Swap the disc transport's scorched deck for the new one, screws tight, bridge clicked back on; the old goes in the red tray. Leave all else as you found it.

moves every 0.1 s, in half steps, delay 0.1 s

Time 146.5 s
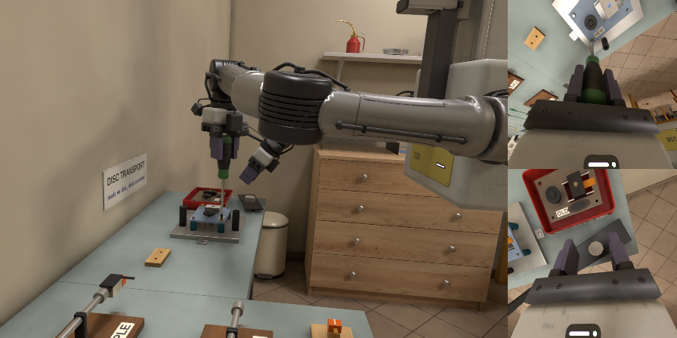C511 R498565538445582515526500597050e569519598 L484538469500600500583500556029e514503394

hold
L500500500500496500500
L500494500500482500500
L500492500500442500500
L500496500500402500500e500496500
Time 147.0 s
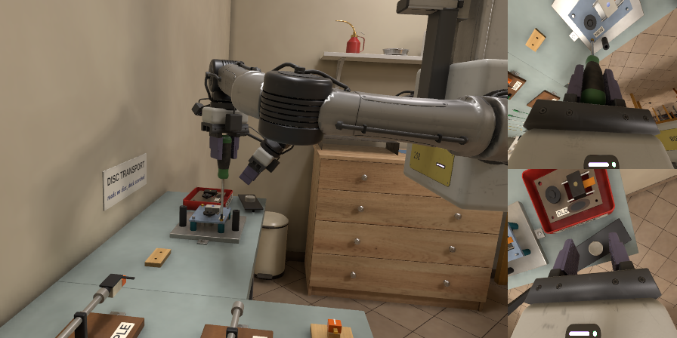C511 R498565538445582515526500597050e569519598 L484537469500600500581500559029e514503394

L500500500500382500500
L500500500500378502500
L500500500500378500500e500496500
L500500500500378500500
L498498500500378500500
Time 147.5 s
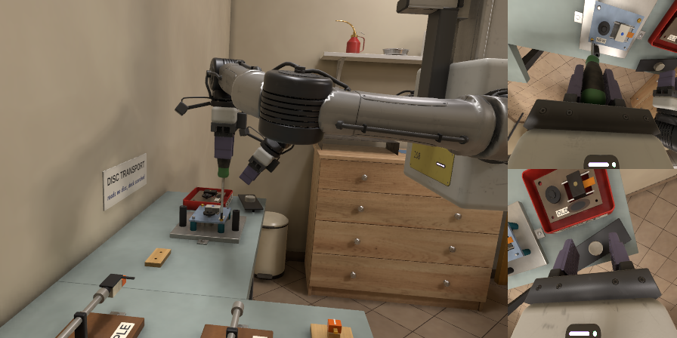C511 R498565538445582515526500597050e569519598 L484537469500600500494500600029e514503394

L500500500500378500500e500492502
L500500500500376500500
L500498498500376500500
L500498500500378500500
L500500500500378500500
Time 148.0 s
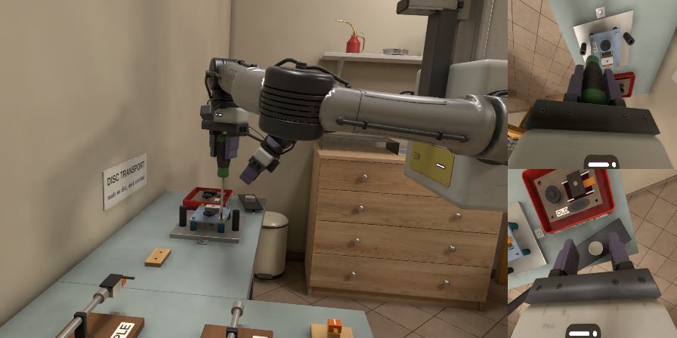C511 R498565538445582515526500597050e569519598 L484537469500600500407500538029e514502394

L500500500500378500500e500494500
L500500500500376500500
L498498500500376500500
L500500500500376498500e500500500
L500500500500378500500
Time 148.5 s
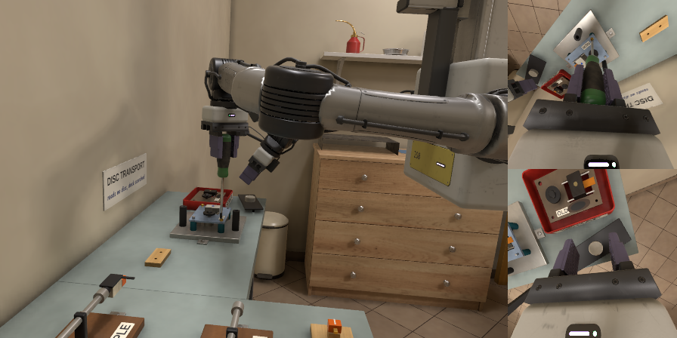C511 R498565538445582515526500597050e569519598 L484537469500600500425500433029e514502394

L500500498500378500500e500494498
L500500500500378500500
L500498500500378500500
L500502500500392500500e500494500
L500504500500414500500
